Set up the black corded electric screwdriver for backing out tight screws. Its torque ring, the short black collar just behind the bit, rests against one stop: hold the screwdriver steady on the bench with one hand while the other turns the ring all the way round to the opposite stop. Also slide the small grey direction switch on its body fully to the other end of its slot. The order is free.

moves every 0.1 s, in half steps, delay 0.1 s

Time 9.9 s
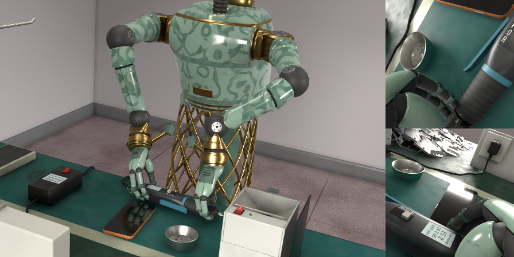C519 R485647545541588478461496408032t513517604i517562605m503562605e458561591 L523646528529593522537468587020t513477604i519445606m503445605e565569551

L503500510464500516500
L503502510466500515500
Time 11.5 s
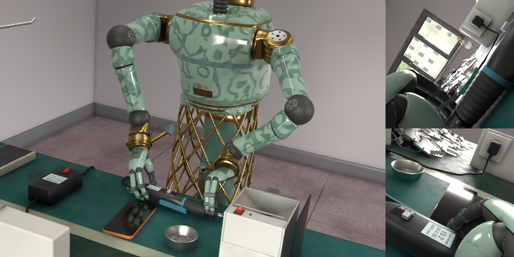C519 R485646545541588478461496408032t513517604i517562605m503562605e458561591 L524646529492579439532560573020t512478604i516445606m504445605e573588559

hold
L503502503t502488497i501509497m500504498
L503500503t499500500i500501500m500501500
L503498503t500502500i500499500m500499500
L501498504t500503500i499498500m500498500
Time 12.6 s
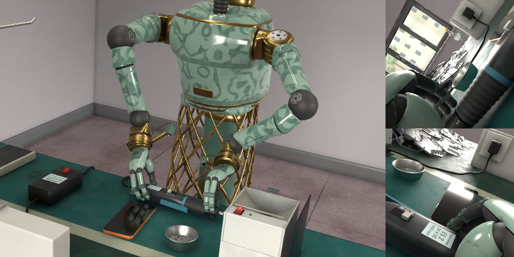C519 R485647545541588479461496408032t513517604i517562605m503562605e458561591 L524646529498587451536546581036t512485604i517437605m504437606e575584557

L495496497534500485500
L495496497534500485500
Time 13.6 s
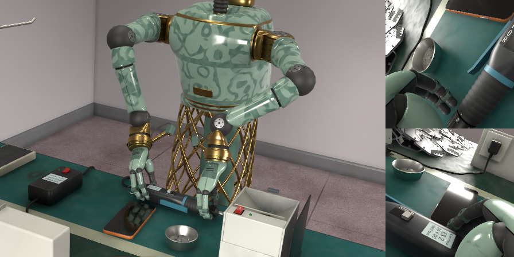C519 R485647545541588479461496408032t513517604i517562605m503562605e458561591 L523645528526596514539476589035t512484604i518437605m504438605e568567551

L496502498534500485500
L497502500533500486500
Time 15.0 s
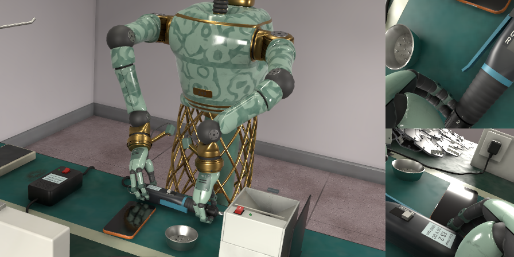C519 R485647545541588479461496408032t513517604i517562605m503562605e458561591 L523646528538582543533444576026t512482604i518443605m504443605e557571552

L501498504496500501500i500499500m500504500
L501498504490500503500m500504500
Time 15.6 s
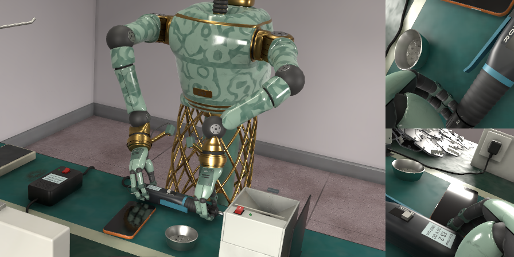C519 R485647545541588479461496408032t512517604i517562605m503562605e458561591 L523646528532591527537462585023t512481604i518446605m504446605e563568551

L503498510466500515500t503477493i499515495m500509496
L503500510466500515500i500516494m500510496e527516504
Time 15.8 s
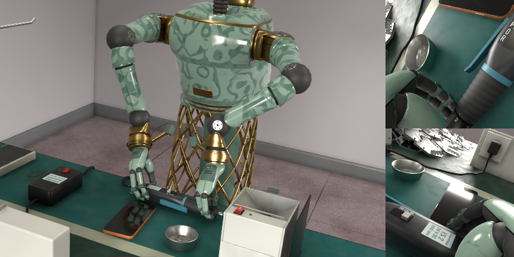C519 R485647545541588478461496408032t512517604i517562605m503562605e458561591 L523646528526595515539475589021t512479604i517446605m504446605e566567551

L503502510466500515500i500517494e526528507
L505502509466500515500e519530508
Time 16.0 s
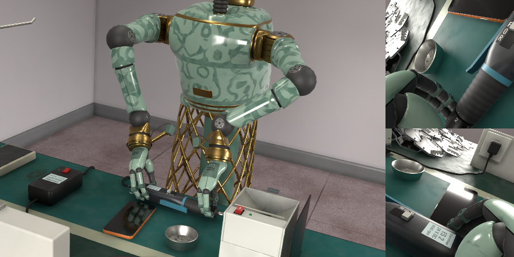C519 R485647545541588478461496408032t512517604i517562605m503562605e458561591 L523646528521598503540489591020t512479604i518446605m504446605e570568551

L504502507466500515500
L504502507464498516500
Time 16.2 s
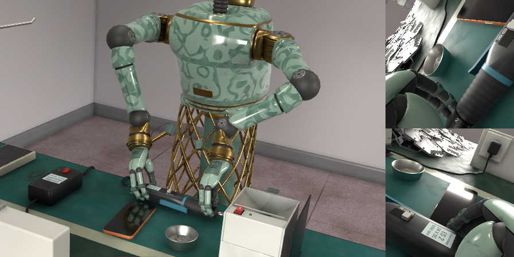C519 R485647545541588479461496408032t512517604i517562605m503562605e458561591 L524646528515598490540503591020t512479604i518446605m504446605e572571552

L502504509464498516500
L502504509465500513500
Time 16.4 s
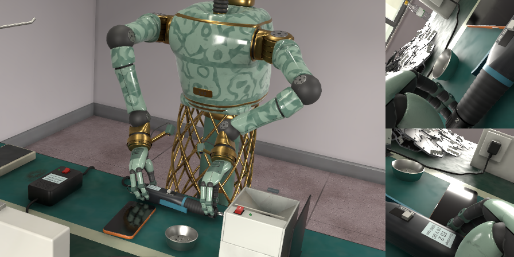C519 R485647545541588479461496408032t512517604i517562605m503562605e458561591 L524646528508597477539518590020t512479604i518447605m504446605e574574553

L504506507465500513500
L504506507465500513500
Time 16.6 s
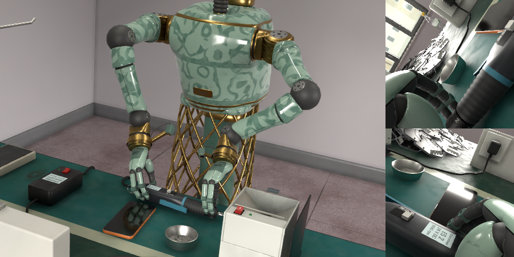C519 R485646545541588479461496408032t512517604i517562605m503562605e458561591 L524646529503593464538532587020t512479604i518447605m504446605e574577554

L504506507465500513500
L504506507467500514500
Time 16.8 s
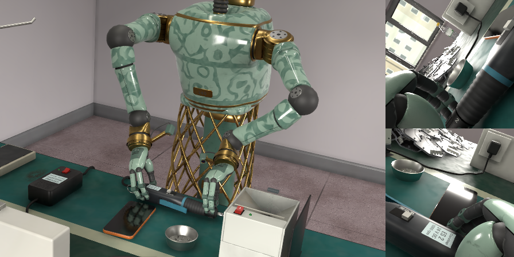C519 R485646545541588478461496408032t513517604i517562605m503562605e458561591 L524646529498588452536545582020t512479604i518447605m504446605e574581556

L502506506475500510500
L501504504484498505500
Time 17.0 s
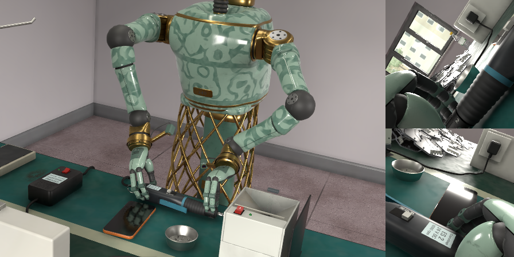C519 R485646545541588479461496408032t513517604i517562605m503562605e458561591 L524646529493582443533556576020t512479604i518447605m504447605e573585557

hold
hold
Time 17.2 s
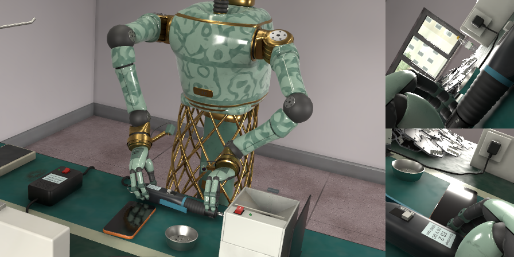C519 R485646545541588479461496408032t513517604i517562605m503562605e458561591 L524646529492579439532560573020t512480604i518447605m504447605e572587558

L500504500499500498500
hold
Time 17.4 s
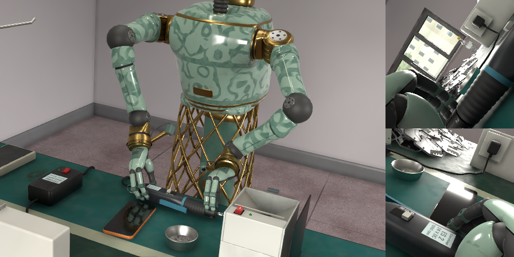C519 R485646545541588479461496408032t513517604i517562605m503562605e458561591 L524646529492579439531560573020t512480604i518447605m504447605e572587558

hold
hold
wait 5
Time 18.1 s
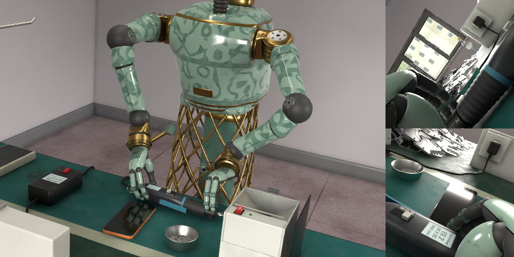C519 R485646545541588478461496408032t513517604i517562605m503562605e458561591 L524646529491579439532561573021t512480604i518447605m504446605e572587558

L501502502t502487497i499509497m500505498
Lt500499500i500501500m500501500
L503500503t500501500i500499500m500499500
Rt501524493 L501496504500500497500t500502500i500498500m500498500
L498480507504508499500t500503500i500497500m500497500
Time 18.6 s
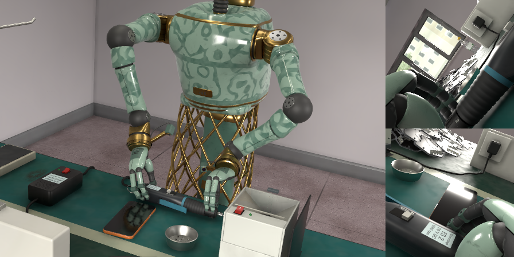C519 R485647545541588479461496408032t513517604i517562605m503562605e458561591 L524646530491579439532560573023t512481604i518445606m503445606e572587558

L490462510510518502500t501506500i500493500m500492500e530464489
L475454513514526504500e531456487
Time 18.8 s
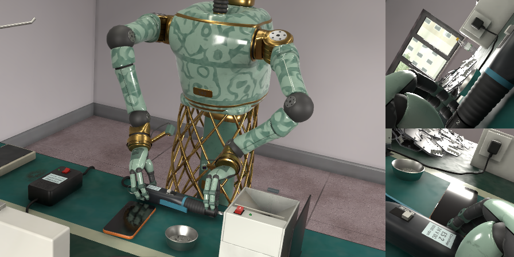C519 R485647545541588479461496408032t512517604i517562605m503562605e458561591 L524644530490580440534559573026t512482604i518444605m503444606e573585557

L460456514517528505500t501501500
L447462515517530505500
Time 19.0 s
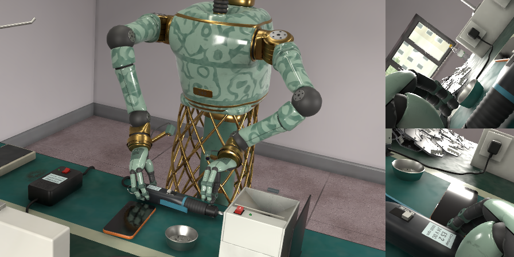C519 R485647545541588479461496408032t512517604i517562605m503562605e458561591 L521639532483582446540556573035t512486604i518439606m503439606e577581556

L442468514517530505500
L439476514517530505500
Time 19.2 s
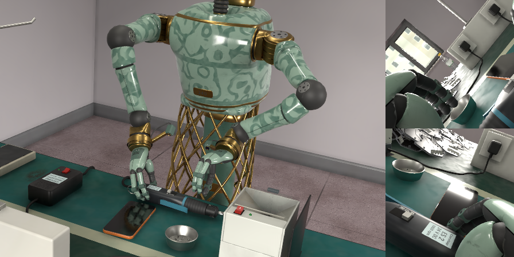C519 R485647545541588479461496408032t512517604i517562605m503562605e458561591 L515635533476585454547552572036t513486604i518438606m503437606e578576555

L435482512515530506500
L434490510515530506500
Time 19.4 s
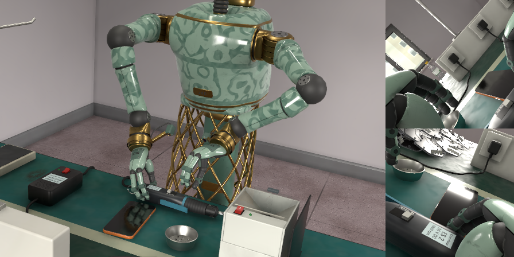C519 R485647545541588479461496408032t512517604i517562605m503562605e458561591 L508633535470588462554548569035t513485604i518437606m503437606e576572553

L435500512517530505500
L441512510514522504500
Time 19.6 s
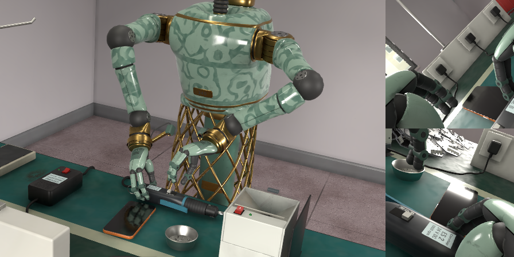C519 R485647545541588479461496408032t512517604i517562605m503562605e458561591 L501631536465589471561545566035t513485604i518437606m503437606e574570552

L449522508508514504500
L469526507
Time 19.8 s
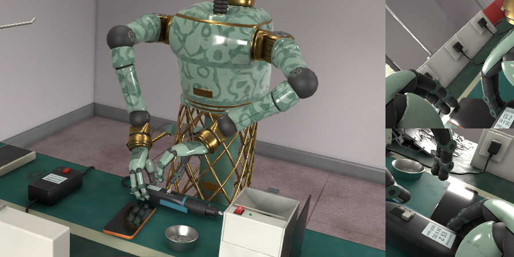C519 R485647545541588479461496408032t512517604i517562605m503562605e458561591 L494633537461590480566543562035t513485604i518437606m503437606e570570552

L490524503e491524505
L503514500e501518504
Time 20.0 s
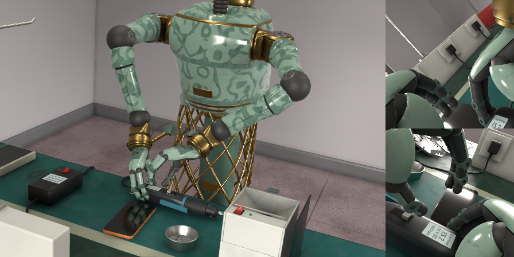C519 R485647545541588479461496408032t512517604i517562605m503562605e458561591 L490636537460590482567542561035t513485604i518437606m503437606e566572552

L509506498
L515502496
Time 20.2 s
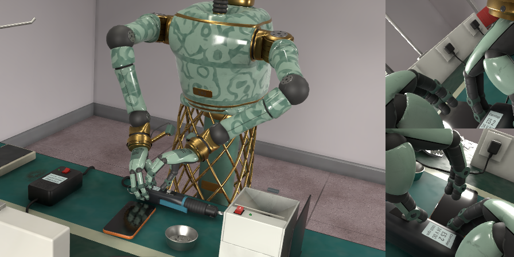C519 R485647545541588479461496408032t512517604i517562605m503562605e458561591 L490637537460590482567542561035t513485604i518437606m503437606e567574552

L519500495
L521500494
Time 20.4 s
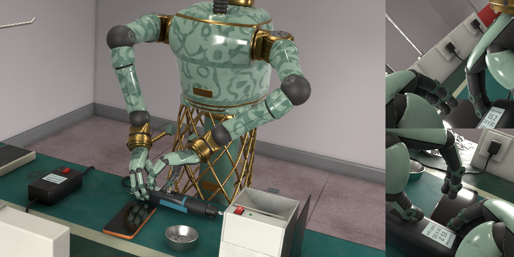C519 R485647545541588479461496408032t512517604i517562605m503562605e458561591 L492638536460590482567542561035t513485604i518437606m503437606e568574553

L523500494t497501501
L521500494
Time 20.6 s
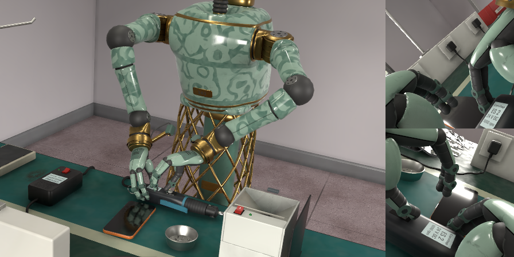C519 R485647545542588479461496408032t512517604i517562605m503562605e458561591 L494638536460590482567542561034t515484604i518437606m503437606e570574553

L518500493t496502501
L512500496t496502500
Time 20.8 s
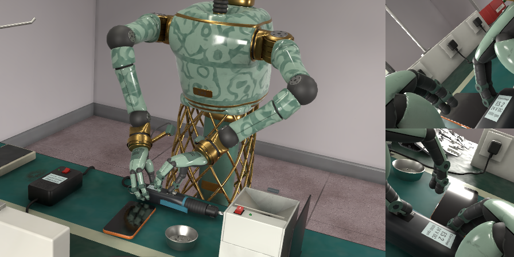C519 R485647545542588479461496408032t512517604i517562605m503562605e458561591 L496638535459590482567542561033t516483605i518437606m503437606e572574553

L504498499t493503500
L497494503t491504500
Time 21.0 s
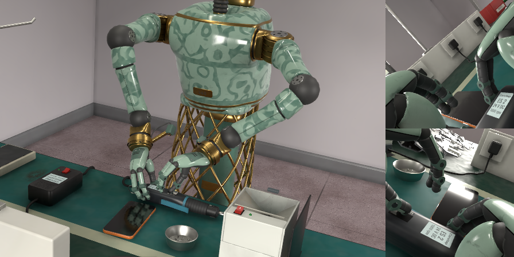C519 R486647545542588479461496408032t513517604i518562605m503562605e458561591 L497638535459590482567543561032t518482605i518437606m503437606e573574553

L491486505t490504499
L498466504498490494500t490504499
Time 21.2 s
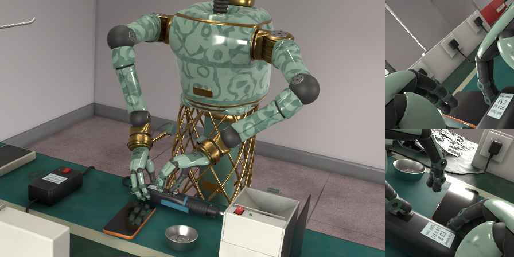C519 R486647545542588479461496408032t513517604i518562605m503562605e458561591 L497638535459590482567542561033t517482605i518437606m503437606e573573553

L509454505497480490500t498501500
L525456505497476487500t503499500
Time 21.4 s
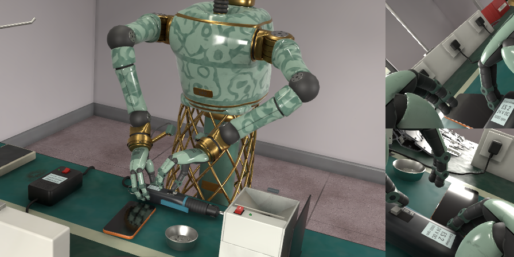C519 R486647545541588479461496408032t512517604i517562605m503562605e458561591 L497634534461590480565542563036t509485604i518437606m503437606e572571552

L541462506496474485500
L551470502496472485500e511478501
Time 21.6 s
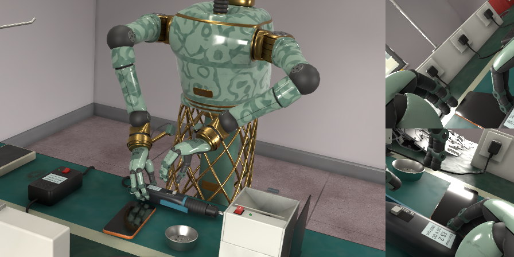C519 R485647545542588479461496408032t512517604i517562605m503562605e458561591 L499629535468592476561539568036t510485605i518437606m503437606e571566551

L554480503496472485500e517488502
L555486501494472487500
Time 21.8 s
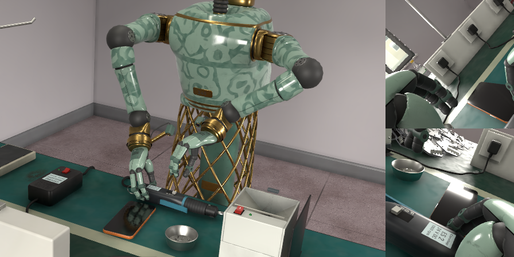C519 R485647545541588479461496408032t512517604i517562605m503562605e458561591 L505626535475593472556537574035t512484604i518437606m503437606e573563552

L555490501494474487500
L554492503497474487500
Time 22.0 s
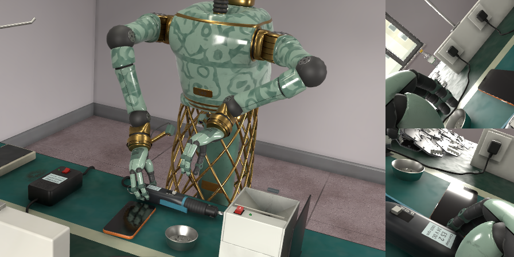C519 R485647545541588479461496408032t512517604i517562605m503562605e458561591 L511624534483593468550536579035t512484604i518437606m503437606e575562552

L550494501497476487500
L540498501497480490500
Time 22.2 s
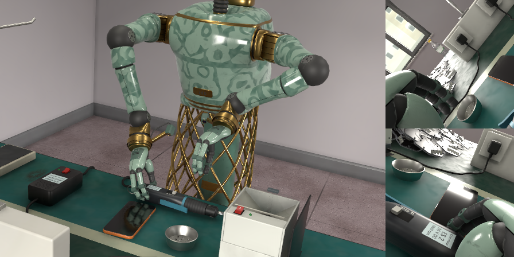C519 R485647545541588479461496408032t512517604i517562605m503562605e458561591 L518623534491593466544535583035t512484604i518437606m503437606e576561552

L525500503496486493500
L511500504
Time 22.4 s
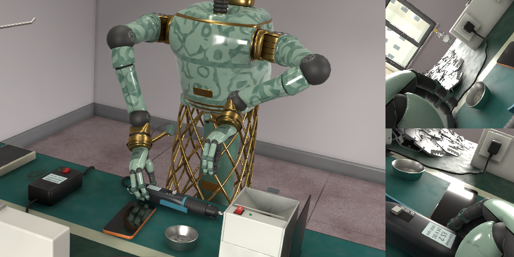C519 R485647545541588479461496408032t512517604i517562605m503562605e458561591 L523623534497593464539534586035t512484604i518437606m503437606e577561552

hold
hold
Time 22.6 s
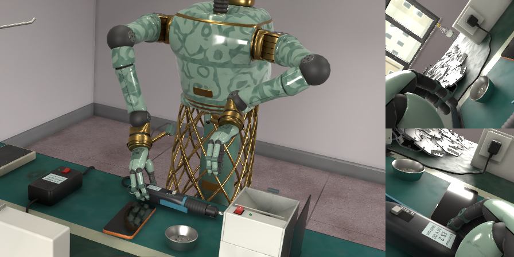C519 R485647545541588479461496408032t512517604i517562605m503562605e458561591 L524623534500593463537534586035t512484604i518437606m503437606e577561552

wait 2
L498500501
hold
L497500503
hold
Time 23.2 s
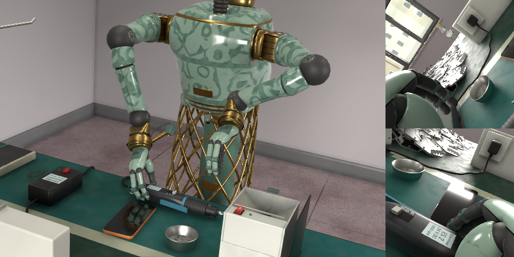C519 R485647545541588479461496408032t512517604i517562605m503562605e458561591 L524623534500593463537534586035t512484604i518437606m503437606e577561552

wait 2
Rt501513498i500492499m500495499
Rt501500500i500499500m500499500
Rt500499500i500501500m500502500
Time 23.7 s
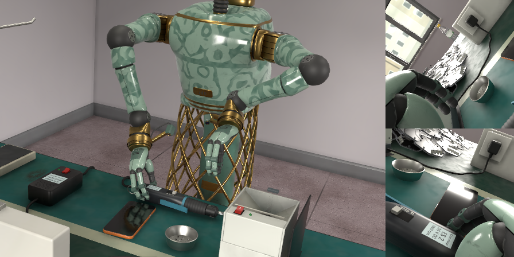C519 R485647545541588479461496408033t512516605i517562606m503562605e458561591 L524623534500593463537534586035t512484604i518437606m503437606e576561552

Rt500498500i500503500m500503500
Rt500497500i500504500m500504500
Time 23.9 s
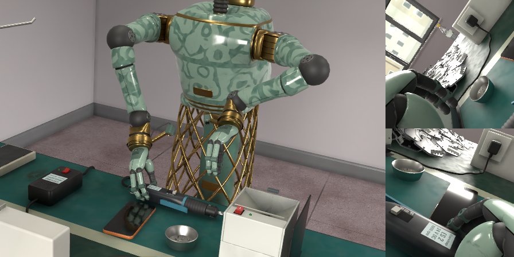C519 R485647545541588479461496408036t513515605i517563606m503563605e458561591 L524623534500593463537534586035t512484604i518437606m503437606e576561552

Rt500492500i500508500m500507500
Ri500506500
